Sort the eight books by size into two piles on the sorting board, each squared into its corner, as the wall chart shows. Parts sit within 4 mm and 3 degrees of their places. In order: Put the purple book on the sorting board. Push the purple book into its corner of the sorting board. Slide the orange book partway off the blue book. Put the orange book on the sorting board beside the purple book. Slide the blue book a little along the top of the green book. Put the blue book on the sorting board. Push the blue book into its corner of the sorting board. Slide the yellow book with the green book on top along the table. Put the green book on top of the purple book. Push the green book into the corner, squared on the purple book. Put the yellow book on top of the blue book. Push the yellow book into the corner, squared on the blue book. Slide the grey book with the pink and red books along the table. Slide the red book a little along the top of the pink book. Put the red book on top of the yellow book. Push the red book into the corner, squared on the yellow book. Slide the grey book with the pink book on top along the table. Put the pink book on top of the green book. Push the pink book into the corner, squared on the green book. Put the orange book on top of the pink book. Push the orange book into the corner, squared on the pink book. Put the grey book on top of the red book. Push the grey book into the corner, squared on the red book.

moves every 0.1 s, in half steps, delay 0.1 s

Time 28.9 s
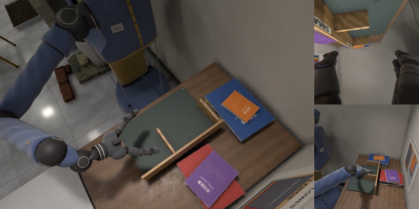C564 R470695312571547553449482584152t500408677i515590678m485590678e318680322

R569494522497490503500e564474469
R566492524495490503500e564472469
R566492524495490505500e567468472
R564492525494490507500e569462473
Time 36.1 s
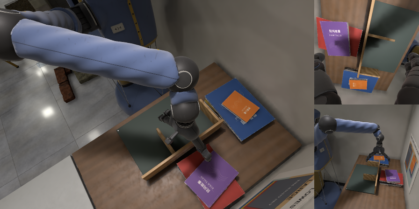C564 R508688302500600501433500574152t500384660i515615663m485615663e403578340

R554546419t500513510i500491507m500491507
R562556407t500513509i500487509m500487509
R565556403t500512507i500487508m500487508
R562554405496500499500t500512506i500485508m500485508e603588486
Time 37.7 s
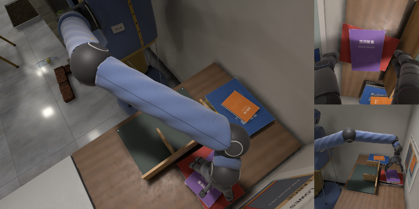C564 R531711265500600500433500574152t500411677i515588678m485588678e444607336

R520556518t500505502i500496501m500496501
R523572523498498499500t500508502i500494502m500494502e514560479
R516568517498498499500t500511503i500492503m500492503e508562477
R506554508t500496498i500502499m500502499
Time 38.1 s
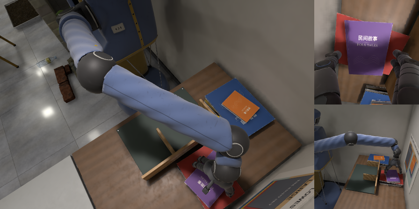C564 R535725268499600500432500573140t500420679i515582680m485582680e445616333

R501538504
R499526504t500496497m500507497
R499514504t500507499i500503499m500503499
Rt500507502i500496501m500496501
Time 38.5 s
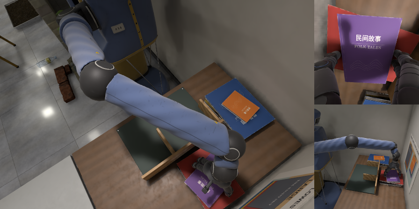C564 R536732269500600500432500573148t500417677i515586679m485587678e445620331

Rt500502500i500498500m500497500
Rt500501500i500489500m500489500
Rt500501499m500490499
R499498502i500492499m500497499
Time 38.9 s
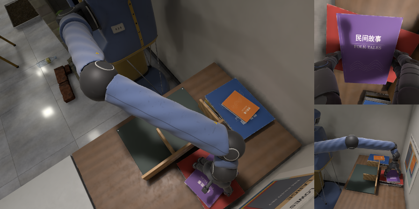C564 R536732269500600500432500573138t500420677i515580679m485580679e445620331

Rt500504502i500499501m500499501
Rt500515504i500492503m500492503
Rt500526504i500484504m500482504
R499498504500498500500t500526504i500481504m500480504
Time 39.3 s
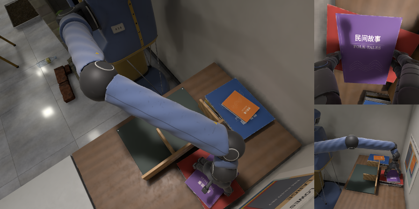C564 R536732268500600499432500573135t500421678i515578679m485579679e445620331

R497498503500490500500t500527502i500479503m500479503
R496498501500480500500
R492498500500464500500e505512497
R490498499499452502500e501514496
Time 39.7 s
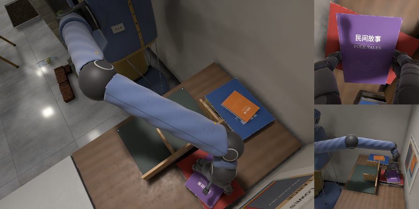C564 R535732268500600500421500562134t500422678i515578679m485578679e444620331

R488498497500448500500e498514493
R488498497500448500500e497510495
R486498496500448500500e501508496
R488498497499448502500e499512498
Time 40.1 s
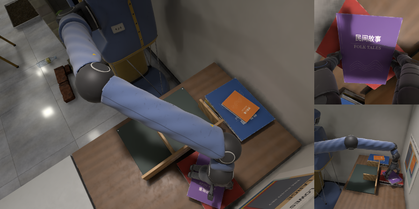C564 R532732267500600500404500527134t500422677i515578679m485578679e442620330

R488498497498448501500e497508497
R488498499500450500500e499508496
R488498499500450500500e502512494
R488498499499448502500e502508499
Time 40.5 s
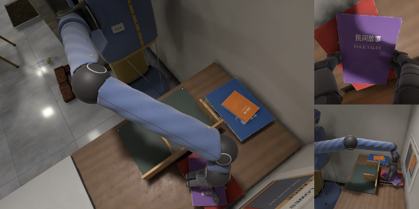C564 R530732266500600500400500494134t500422677i515578679m485578679e440619329

R488498497499448502500e501512498
R488498497500450500500e501510496
R490498497500460500500e506506500
R494498500499472502500t500520503i500484503m500484503
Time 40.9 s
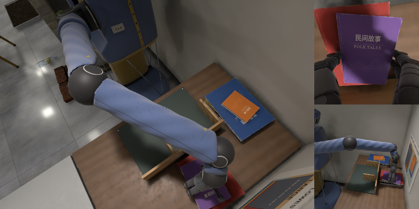C564 R527732265500600500411500455134t500422677i515578679m485578679e437619328

R497498503499486502500t500506501i500495501m500495501
Rt500499500i500501500m500501500
Rt500498500i500502500m500502500
Rt500498500i500503500m500503500
hold
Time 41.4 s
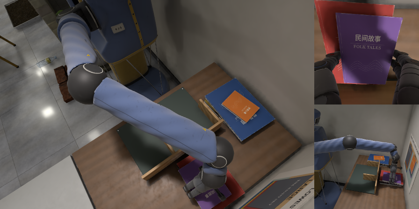C564 R527732265499600500414499450140t500418677i515581679m485581679e438618328

R499496502i500501500m500501500
Ri500498500m500499500
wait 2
R501500502501500496500
R502504501502500494500e490528485
R501506498503500495500e488538482
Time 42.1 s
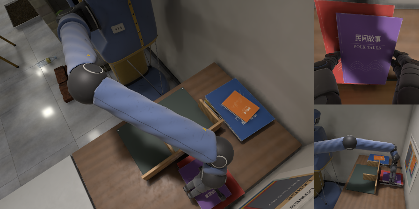C564 R527732264500600500414500450140t500418677i515580679m485581679e437618328

R501506498503502495500e491532485
Re496520491
R499500504501500498500t500500501
hold
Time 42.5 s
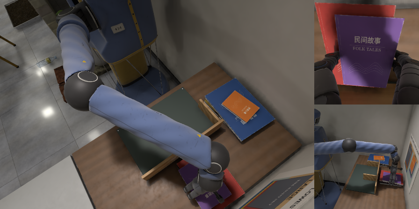C564 R527734264504600502413505450140t500418677i515580679m485581679e433622324

Rt500508499i500501499m500493499
Rt500500499m500490499
Rm500501500
Rt500509503i500493502m500495503
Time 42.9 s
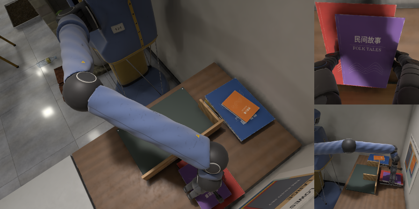C564 R527734264505600503414505450138t500419676i515581678m485579677e432622324

Rt500522504i500485503m500488504
Rt500529504i500479504m500480504
R499498502m500480503
R499490502t500527503i500479503m500478503
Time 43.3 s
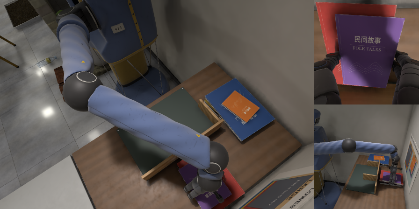C564 R527734264505600503414505450135t500421677i515578679m485578679e432622324

R499474502t500527503
R501442502
R501404504
R486388515
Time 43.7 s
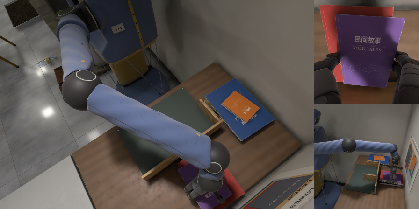C564 R527726264505600502414505450134t500421677i515578679m485578679e433616326

R459396529
R429424541499498502500
R405458554
R393480561502498501500
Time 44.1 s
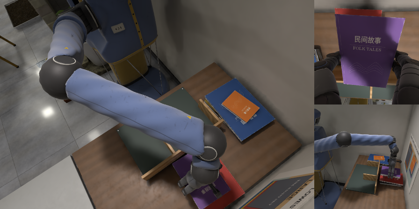C564 R516708270504600501414504449134t500421677i515578679m485578679e414603326

R390488564502496501500
R391486567
R393486567504498501500
R393486567504498501500
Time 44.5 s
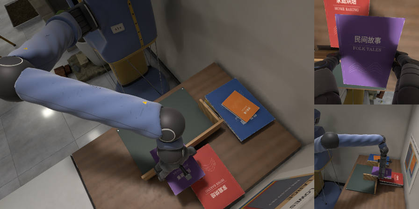C564 R496706282505600501415504448134t500421677i515578679m485578679e391599324

R390486564502496501500e385494505
R390488564e388496510
R392492565503498503500e391504513
R409522555503498503500e412522504
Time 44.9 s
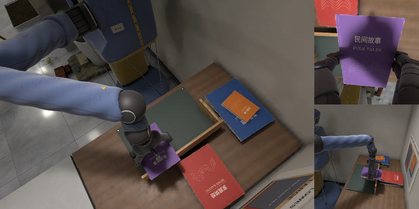C564 R469703297505600501416505446134t500421677i515578679m485578679e358598326

R441568536e447544488
R471602517e482556475
R490612508e501558471
R498590506e506548477
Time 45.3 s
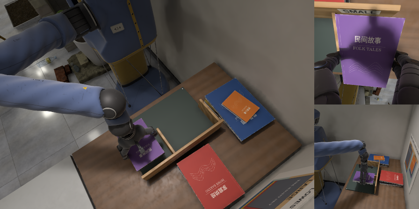C564 R458720304504600502416505445134t500421677i515578679m485578679e352607322

R499558504e504536485
R499526504e501524490
R499508504e499512496
Re499506498
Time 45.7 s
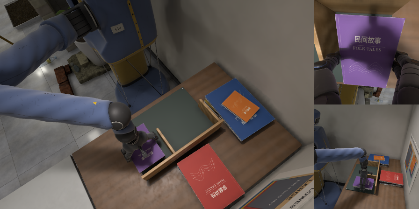C564 R458732304504600503416504446134t500421677i515578679m485578679e352612320

R501496502
hold
hold
hold
R502508501
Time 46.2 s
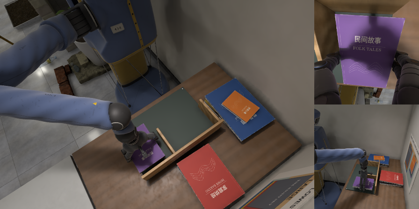C564 R458733304504600503416505446134t500421677i515578679m485578679e352612320

R503522497
R504538493
R507542489
R509532488e515520490
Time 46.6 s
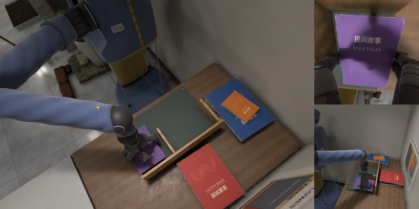C564 R458739302504600503416505445134t500421677i515578679m485578679e355617318

R509514488e514508495
R509500490
R508498492t500520503i500484503m500484503
R505498495t500507501i500495501m500495501
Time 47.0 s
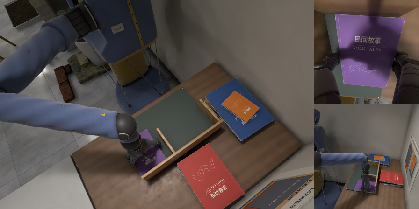C564 R460743300504600503416505445134t500421677i515578679m485578679e357617317

Rt500499500i500501500m500501500
Rt500498500i500502500m500502500
R502496501t500497500i500503500m500503500
Rt500496500i500504500m500504500
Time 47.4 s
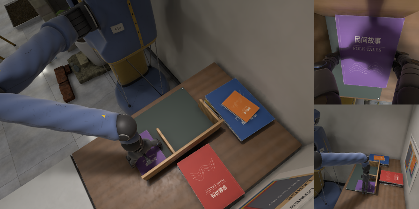C564 R461743299504600503416505445140t500419677i515581679m485581679e358618317

Rt500494500i500504500m500505500
Rt500496500m500502500
Rm500501500
hold
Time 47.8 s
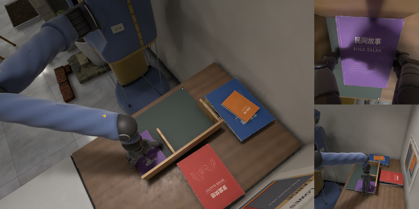C564 R461743299504600503416505445150t500413677i515585678m485585679e358617317

R499494502
R499482504501498496500
R497468503504498493500
R495458503509500488500
R497456503513500483500
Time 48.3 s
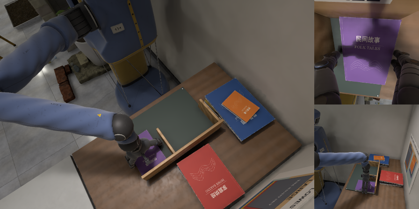C564 R460738299509599506417511445150t500413677i515585678m485585679e352617318

R499464504514500479500
R501474504514500477500
R505480505514500477500
R511480507514500479500e455528505
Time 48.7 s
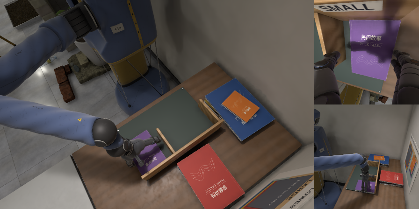C564 R461732300525596516420529447151t500413677i515586678m485587678e338623320

R518484509513500481500i500499500m500499500
R522486512510500484500
R524490512507500489500m500498500
R523492514506500491500m500497501
